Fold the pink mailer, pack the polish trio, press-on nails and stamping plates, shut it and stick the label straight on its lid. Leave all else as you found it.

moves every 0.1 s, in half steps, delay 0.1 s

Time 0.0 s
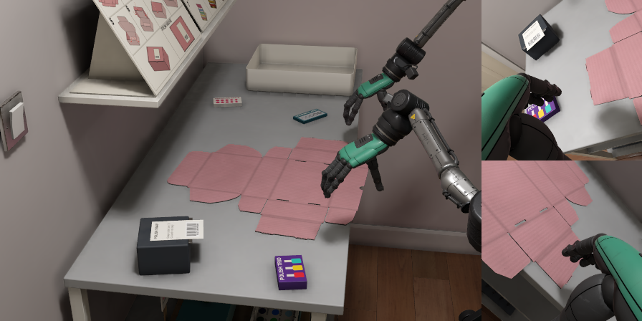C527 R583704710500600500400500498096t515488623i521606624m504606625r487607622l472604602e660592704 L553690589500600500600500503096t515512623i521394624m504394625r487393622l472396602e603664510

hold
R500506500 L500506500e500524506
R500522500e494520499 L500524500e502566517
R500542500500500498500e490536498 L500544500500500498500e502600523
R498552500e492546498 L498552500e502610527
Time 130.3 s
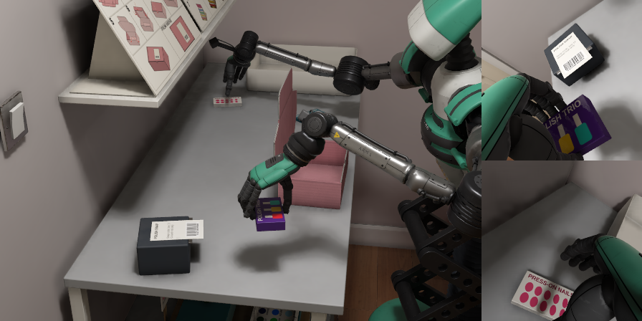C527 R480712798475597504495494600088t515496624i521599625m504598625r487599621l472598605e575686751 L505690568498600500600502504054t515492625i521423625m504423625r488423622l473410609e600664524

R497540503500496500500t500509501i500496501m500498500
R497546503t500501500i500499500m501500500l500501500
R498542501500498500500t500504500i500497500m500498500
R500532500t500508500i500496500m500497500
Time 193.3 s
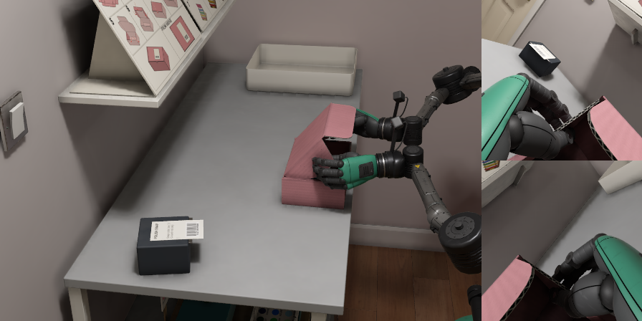C527 R551699685403517481479493598000t516540624i522556626m504555625r488553621l472552609e648690739 L539696631420517558560507580000t517461624i522445624m504446626r488449621l472449609e604697542

Rt499513496i499492497m500496499
Rt499504499i500497499m500499500
Rt500499500i500501500m501500500r500501500l500501500e508506502
Rt500499500i500501500m500501500r500502500l500502500
R498504501t500499500i500502500m500502500r500503500l500503500
R498502501500498500500t500499499i500502499m500503499r500503500l500503500
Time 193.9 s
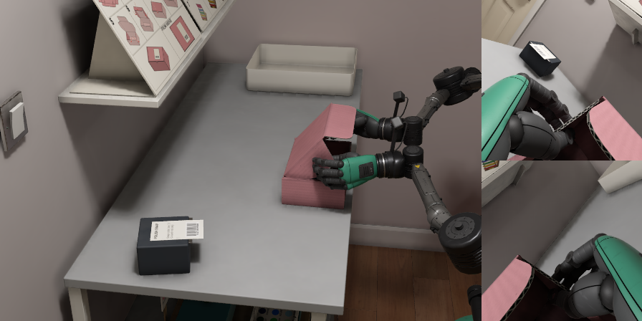C527 R551699685404517480479493597004t517538625i522557626m505556626r488553621l472552609e648691739 L539696631420517558560507580000t517461624i522445624m504446626r488449620l472449609e604697542

Rt499495499i500505499m500506499r500507500l500506500
Rt499488499i500510500m500511500r500512500l499513500
Rt498480499i500514500m500515500r500511500l499517500
Rt499481500i499516501m500515501r500513501l500517501
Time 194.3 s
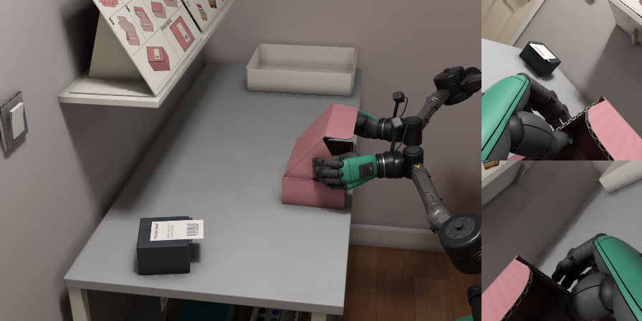C527 R551699685404517480478493597015t516533624i522563625m504562625r488561621l472560609e649690739 L539696631420517558560507580000t516461624i522446624m504447626r488449620l472449609e604697541

Rt500483500i499517500m500517500r500515501l501520500
Rt500484500i499517500m500518500r500520501l501517500
Rt500483501i500518500m500519500r500518501l500519496 Lt496487495
Rt500483501i500518500m500519500r500518500l500516494
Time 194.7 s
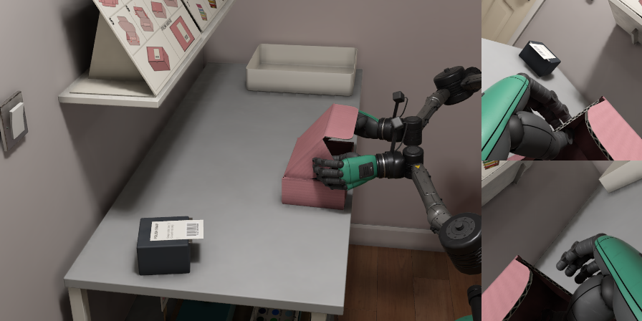C527 R551699685404517479478493597058t515510624i521583626m504583625r488580622l472585610e649690739 L539696631421517558560507580000t516461624i522446624m504447626r488449620l472449609e605697541

Rt500484499i500513500m500516500r500518499l500514493
Ri500508499r500514499l500509496
Ri500504499l501503499
hold
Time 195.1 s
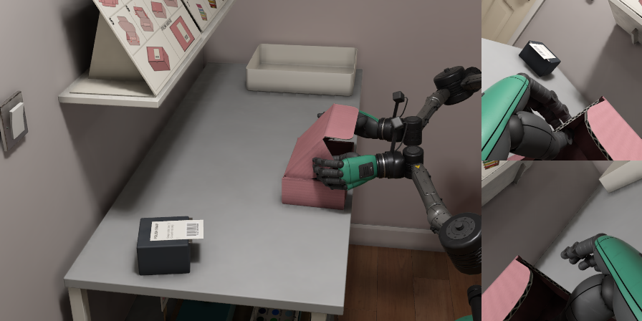C527 R551699685404517479478493597096t515490624i521602626m504604626r488603622l472602603e649690739 L539696631421517558560507580000t516461624i522446624m504447626r488449620l472449609e605697541

Rl500501500
hold
hold
hold
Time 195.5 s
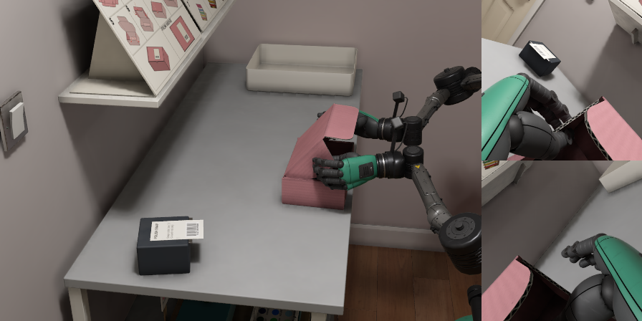C527 R551699685404517479478493597096t515489623i521604625m504605625r488605622l472604603e649690739 L539696631421517558560507580000t515461624i522446624m504447626r488449620l472449609e605697541

hold
hold
R500500500
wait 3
R502500500
R504502499 Lt497488496i499510496
R509504498502498500500
R519508497504496499500
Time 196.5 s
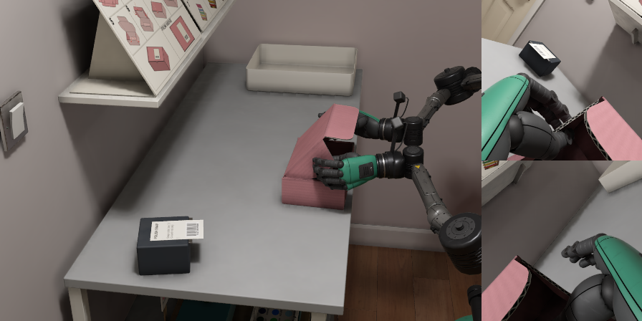C527 R552700685404517479477493597096t515489623i521604625m504605625r488605622l472604602e650690740 L539696631421517558560507580000t515461624i522446624m504447626r488449620l472449609e605697541

R534512496507494498500
R542514496509492496500
R541512500512492495500
R530494514515494489500
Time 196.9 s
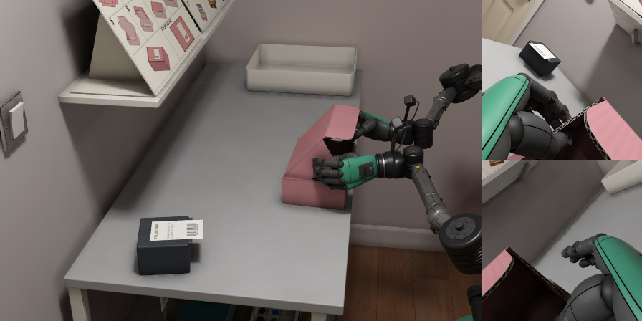C527 R559702684405521476473488595096t515489623i521604625m504605625r488605622l472604602e654690742 L539696631421517558560507580000t515462624i522446624m504447626r488449620l472449609e605697541

R518478527519496480500
R509464537521496474500
R506456543524498471500
R503454544526498471500
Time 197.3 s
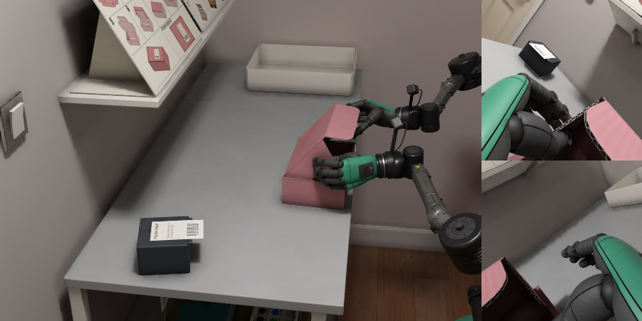C527 R563698691411538477467480592096t515489623i521604625m504605625r488605622l472604602e660682747 L539696631421517558560507580000t515462624i522446624m504447626r488449620l472449609e605697541

R502454542524498471500
R501456539524498471500
R498458533524496471500 Lt499487495
R493462513520492470500e491466504
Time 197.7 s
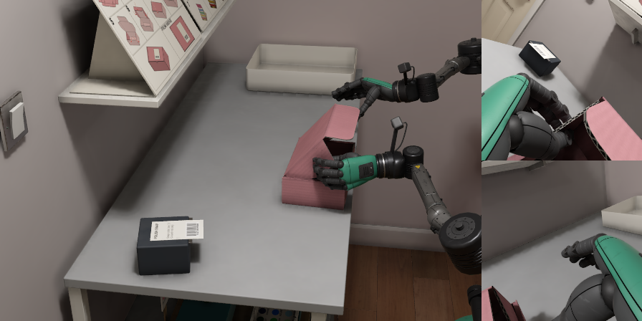C527 R564689700422560484460471587096t515489623i521604625m504605625r488605622l472604602e665672751 L539696631421517558560507580000t515462624i522446624m504447626r488449620l472449609e605697541

R487466493516486469500e472476495
R483468477514482470500e463486493
R482472471512482470500
R482472471512482470500
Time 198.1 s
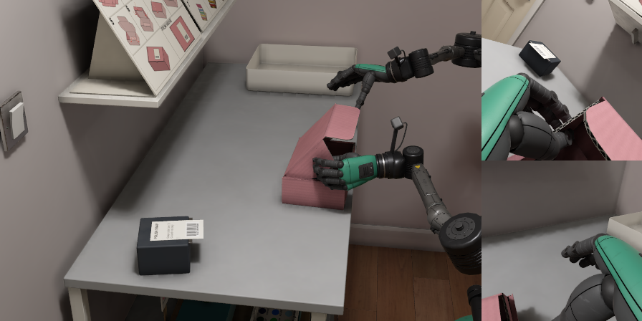C527 R562682698439578484445473579096t515489623i521604625m504605625r488605622l472604602e661667751 L539696631421517558560507580000t515462624i522447624m504447626r488449620l472449609e605697541

R481470470512480470500
R481470469512480470500
R481472469512480470500
R480476466512480470500
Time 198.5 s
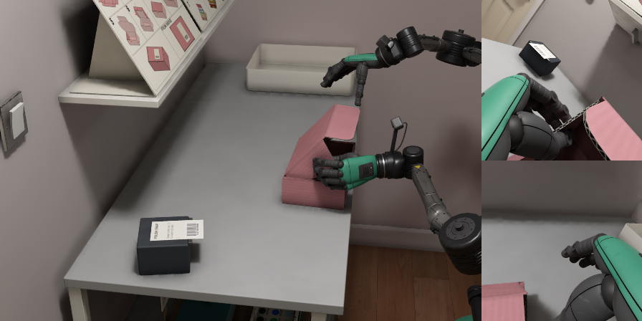C527 R559676691461591484428481567096t515489623i521604625m504605625r488605622l472604602e649664747 L539696631421517558560507580000t515462624i522447624m504447626r488449620l472449609e604697541

R478482464510480469500
R477492459505478470500
R474502454503478472500
R475506453501478471500
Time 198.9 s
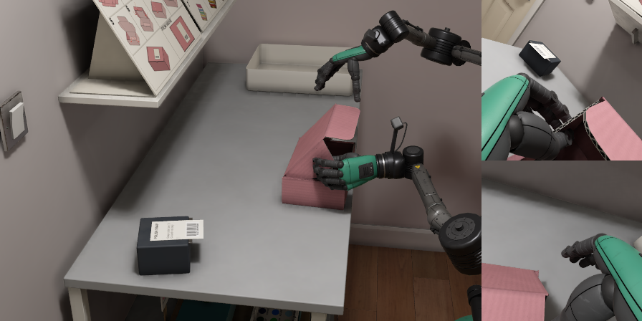C527 R555674683485598484416496554096t515489623i521604625m504605625r488605622l472604602e636660739 L539696631421517558560507580000t515462624i522447624m504447626r488449620l472449609e604697541

R473506452501476471500
R473506452501476471500e453480449
R475506451501478471500
R475506451501478471500
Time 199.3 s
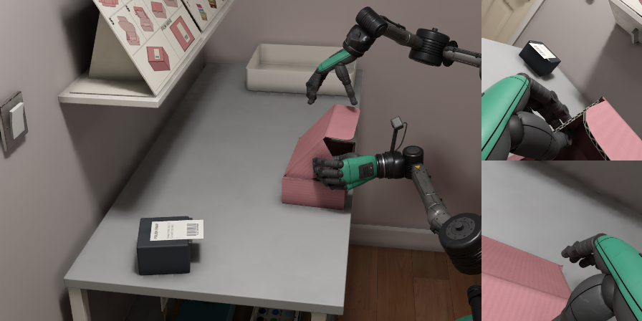C527 R550675673510598484409515538096t515489623i521604625m504605625r488605622l472604602e625657729 L539696631421517558560507580000t515462624i522447624m504447626r488449620l472449609e605697541

R475510451501478471500 Lt500488496
R473510450501478471500
R477512453502478474500
R488518464501484480500
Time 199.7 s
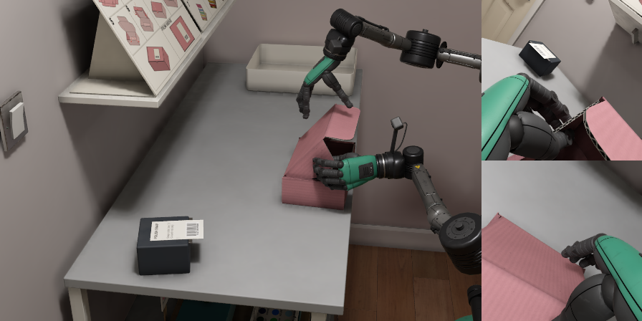C527 R546677662534593489409536523096t515489623i521604625m504605625r488605622l472604602e615654714 L539696631421517558560507580000t515462624i522447624m505447626r488449620l472449609e605696541

R499524477501490488500
R507526489
R509522498
R506512501
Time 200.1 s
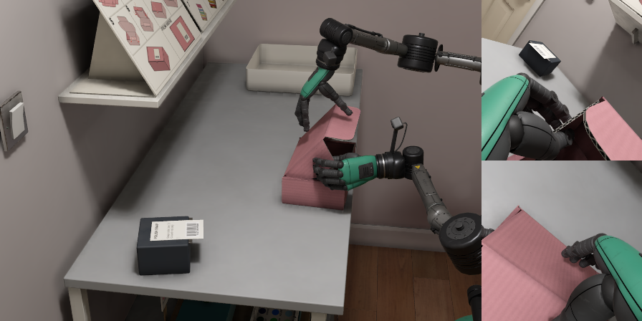C527 R546682658542591492411542517096t515489623i521604625m504605625r488605622l472604602e612654707 L539696631421517559560507580000t515462624i522447624m505447626r488449620l472449609e605696541

hold
hold
R506502500500504500500 Lt500490497i499507497m500505498
R512506501500508502500 Lt500497499i499502499m500502499e508512500
R512510501500508506500 Lt500501500i500499500m500499500r500499500
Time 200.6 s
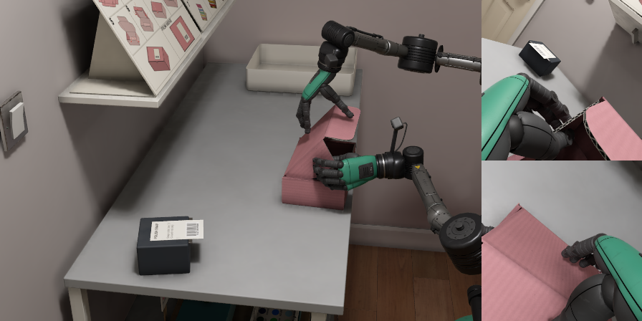C527 R547683658541591492411542518096t515489623i521604625m504605625r488605622l472604602e612656708 L539696631421517559560507580000t515462624i522447624m504447626r488449620l472449609e605696541

R510514500502506509500 Lt500501500i500499500m500499500r500498500l500498500e510516500
R509514498502504507500 Lt499502500i501498500m500498500r500497500l500497500
R507512498501502504500 Lt500502500i500498500m500498500r500497500l500496500e510516502
R504506499 Lt500506500i500494500m500492500r500492500l500494500
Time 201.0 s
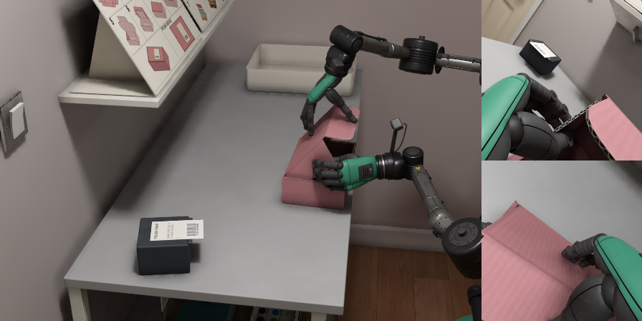C527 R549686658536593491410538523096t515489623i521604625m504605625r488605622l472604602e614658712 L539697631421518559561507579004t516464624i522445624m504446626r488448620l472447609e606699541

L500502500500500500500t500511500i500487501m500487499r500491500l500484500e512516503
Li500489501m500487499r500486501e512516503
R500502500500500500500 Lm500492500l500489500
Rm499499500 L502500499i499497500r500493501l500495500e510514502
